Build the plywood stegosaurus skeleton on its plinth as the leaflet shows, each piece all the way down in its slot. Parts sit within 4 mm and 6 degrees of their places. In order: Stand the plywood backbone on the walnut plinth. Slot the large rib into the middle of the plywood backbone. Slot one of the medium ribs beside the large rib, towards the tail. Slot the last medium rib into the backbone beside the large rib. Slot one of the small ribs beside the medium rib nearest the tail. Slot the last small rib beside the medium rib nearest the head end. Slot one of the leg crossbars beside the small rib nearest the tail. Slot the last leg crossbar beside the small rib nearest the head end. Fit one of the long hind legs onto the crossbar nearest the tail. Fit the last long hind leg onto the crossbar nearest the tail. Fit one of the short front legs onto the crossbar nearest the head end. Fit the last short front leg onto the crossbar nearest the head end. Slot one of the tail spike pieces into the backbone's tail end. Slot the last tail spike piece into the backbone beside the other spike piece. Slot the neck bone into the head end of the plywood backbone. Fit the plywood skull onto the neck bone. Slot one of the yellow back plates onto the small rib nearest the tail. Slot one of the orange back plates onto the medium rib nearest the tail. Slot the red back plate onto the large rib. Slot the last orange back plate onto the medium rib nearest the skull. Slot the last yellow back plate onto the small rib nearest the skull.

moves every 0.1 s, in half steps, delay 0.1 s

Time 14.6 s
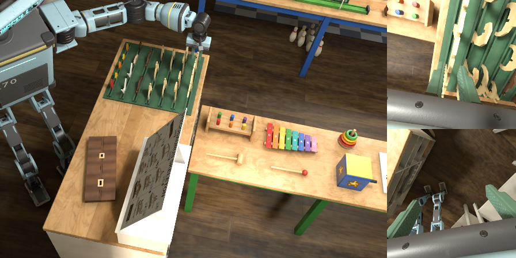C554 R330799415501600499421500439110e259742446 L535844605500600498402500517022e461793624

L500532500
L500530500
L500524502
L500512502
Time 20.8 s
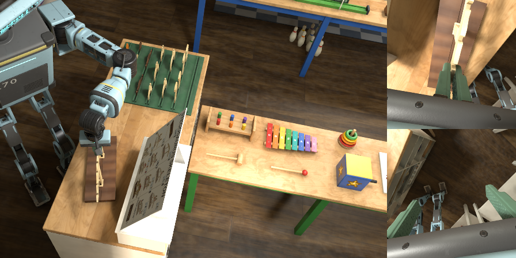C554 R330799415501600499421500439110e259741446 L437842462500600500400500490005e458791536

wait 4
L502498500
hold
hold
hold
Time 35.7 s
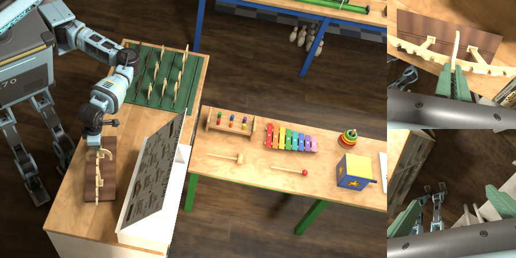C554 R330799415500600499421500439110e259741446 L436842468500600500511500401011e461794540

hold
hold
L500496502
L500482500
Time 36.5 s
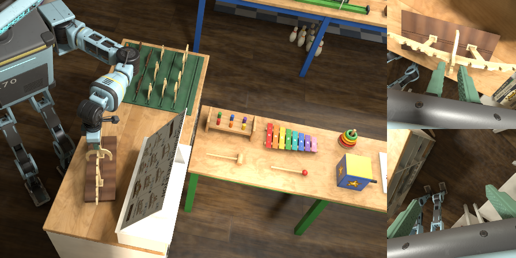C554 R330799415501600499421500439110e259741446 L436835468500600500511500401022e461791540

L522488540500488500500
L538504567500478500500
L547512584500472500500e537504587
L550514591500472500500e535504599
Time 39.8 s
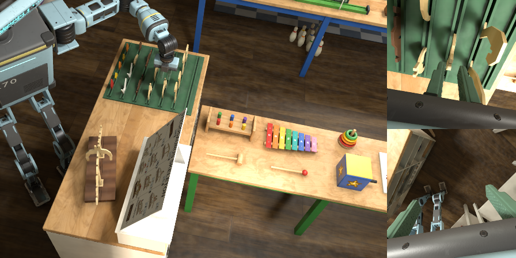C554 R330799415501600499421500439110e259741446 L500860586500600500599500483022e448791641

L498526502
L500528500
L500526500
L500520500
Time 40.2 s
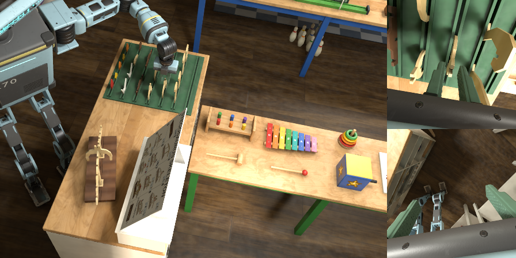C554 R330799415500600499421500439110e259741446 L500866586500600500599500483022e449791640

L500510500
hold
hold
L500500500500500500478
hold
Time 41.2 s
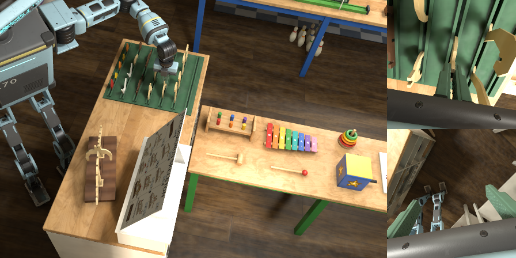C554 R330799415501600499421500439110e259741446 L500868586500600500599500483005e449791640

L498464498
L494458489500502500500
L488460474500506500500
L476458448500516500500
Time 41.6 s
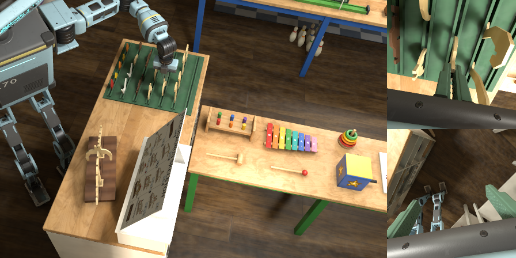C554 R330799415501600499421500439110e259741446 L499860584500600500598500482005e448790640

L464458423500522500500
L456458410502526500500
L454458408502528500500
L456460408500528500500
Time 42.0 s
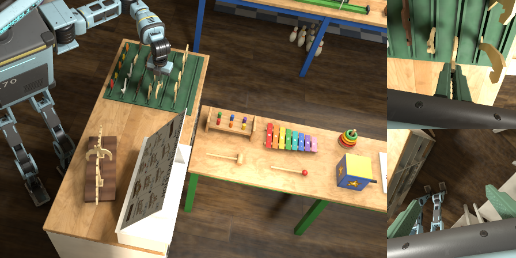C554 R330799415500600499421500439110e259741446 L490851567501600500594500465005e455791633

L456462408498526502500
L454462408500526502500
L454462408500528500500
L454462406500528500500e539498421
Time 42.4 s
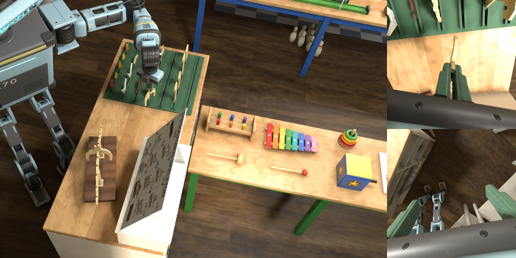C554 R330799415500600499421500439110e259741446 L480842547500600500585500447005e463793619

L454462406500526500500
L454460408500526500500
L454462408500528502500
L456462408500528500500
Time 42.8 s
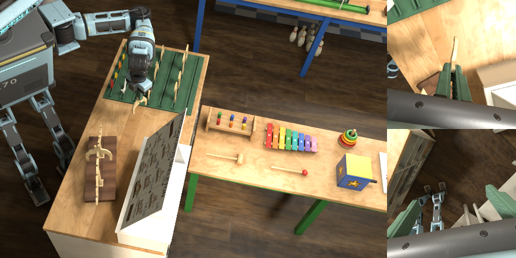C554 R330799415500600499421500439110e259741446 L470834527500600500572500430005e470792599

L454462408500526500500e513482403
L454462408498526500500
L456462408498528500500
L454464406500528500500
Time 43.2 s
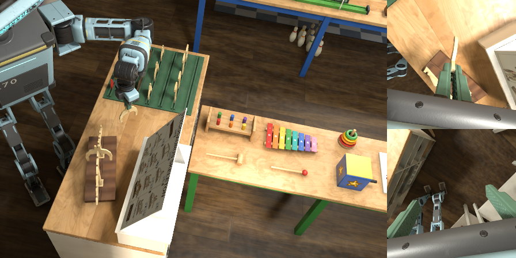C554 R330799415500600499421500439110e259741446 L460825506500600500556500417005e472788577

L454464406500526500500
L454466406500526500500e477464405
L454468406498528500500e468452408
L452472405498528500500e462464409
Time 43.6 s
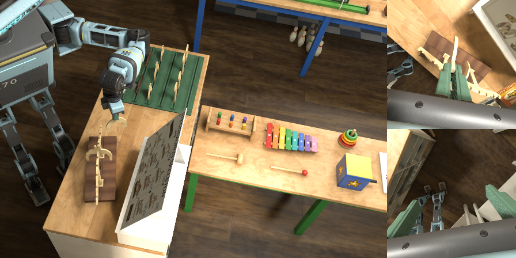C554 R330799415500600499421500439110e259741446 L450818485500600501537501407005e466780555

L452482405500528500500
L456500410500526500500
L460514419498524500500
L473530443498518500500
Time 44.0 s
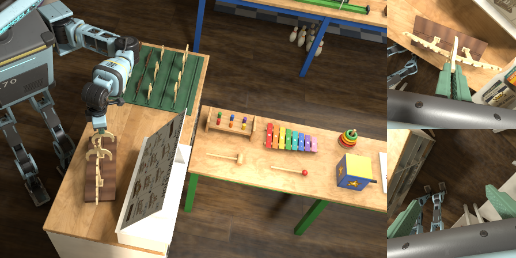C554 R330799414500600499421500439110e259741446 L440815465500600501517501401005e456779536

L485544467498510500500
L494560487
L499566496e504528499
L500554500
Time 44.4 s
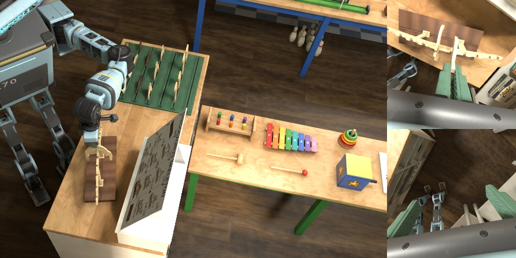C554 R330799415500600499421500439110e259741446 L436826459500600500511500401005e455784532

L500536502
L500518502
hold
hold
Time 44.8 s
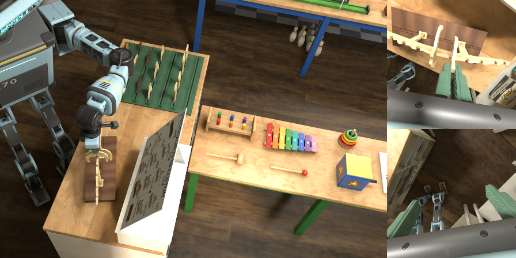C554 R330799415501600499421500439110e259741446 L436833459500600500511500401005e455787533

L500506502
L500512502
L502518502
L500522500
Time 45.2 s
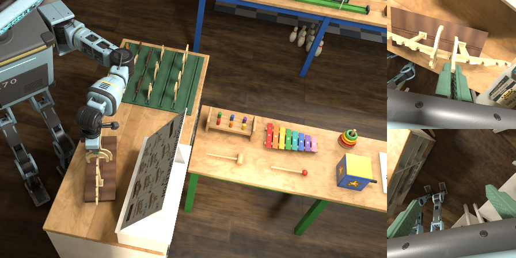C554 R330799415501600499421500439110e259741446 L437835459500600500511500401005e456788533

L500524500
L500524500
L500526500
L500524500
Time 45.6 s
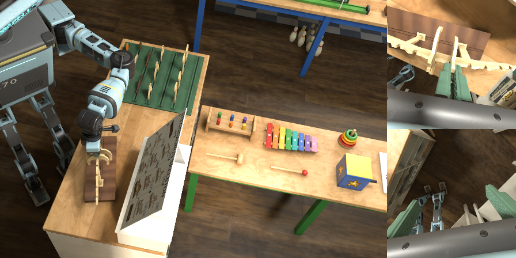C554 R330799415501600499421500439110e259741446 L437840459500600500511500401005e456791533

L500514500
hold
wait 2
L500504500500502500517
hold
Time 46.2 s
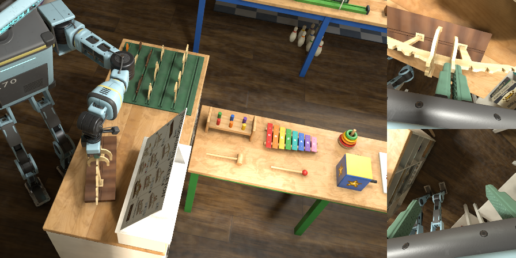C554 R330799415501600499421500439110e259741446 L436842459500600500511500401005e456792533

hold
hold
L500490500
L500474500
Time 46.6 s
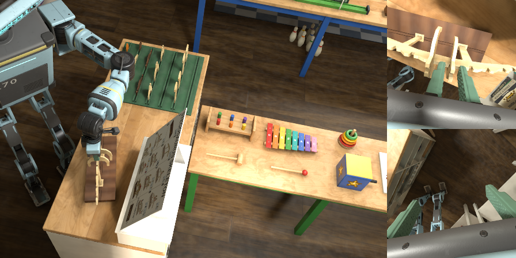C554 R330799415500600499421500439110e259741446 L436842459500600500510500401022e456792533

L500460500
L500456500
L504466513502496500500e505476509
L511480534500490500500
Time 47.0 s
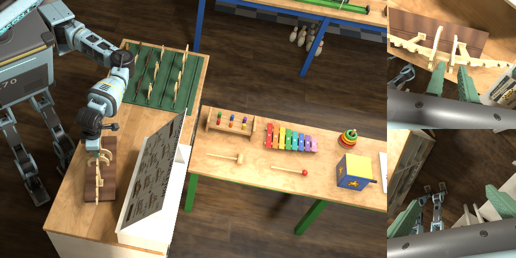C554 R330799415501600499421500439110e259741446 L436834459500600500510500401022e456787534

L523494562500484500500
L531506586500480500500
L533512598500476500500
L532512602502476500500
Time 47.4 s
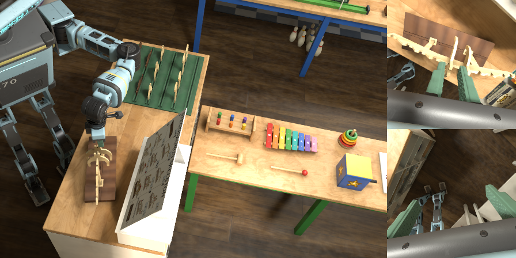C554 R330799415501600499421500439110e259741446 L442833474501600499523499403022e465788550

L534512605502476502500e534504605
L534514603500474502500
L534516603500474500500
L534516603502476500500
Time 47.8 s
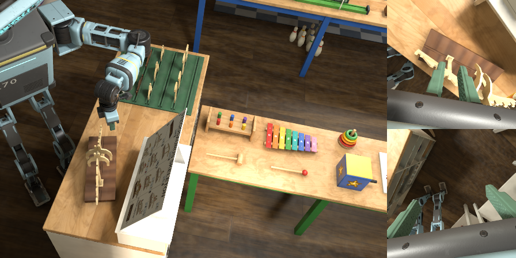C554 R330799415501600499421500439110e259741446 L449836497500600499541499409022e471790573

L534514603502476500500
L532514602502476500500
L533516600502476500500
L533516600500476500500
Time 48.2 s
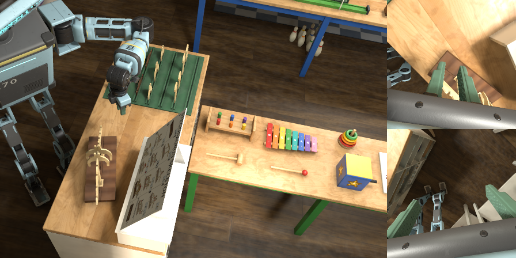C554 R330799415501600499421500439110e259741446 L457840519500600500557499418022e470792598

L534516603500474500500
L534514603502474500500
L533516600502476500500
L533516600500476500500
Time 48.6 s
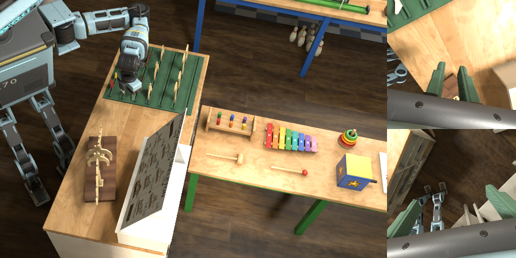C554 R330799415501600499421500439110e259741446 L464843542500600500572500431022e462792621

L535514601500476500500
L535514601500476500500e441498582
L534516603502476500500
L533516600500474500500
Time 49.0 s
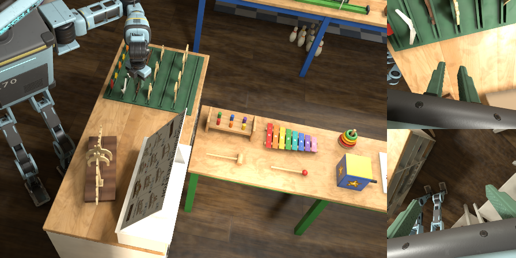C554 R330799415501600499421500439110e259741446 L472847564500600500584500445022e449792640

L532516602500474500500
L534516603500476500500e440498547
L534516603502476500500e443502542
L535516601502476500500e450500533
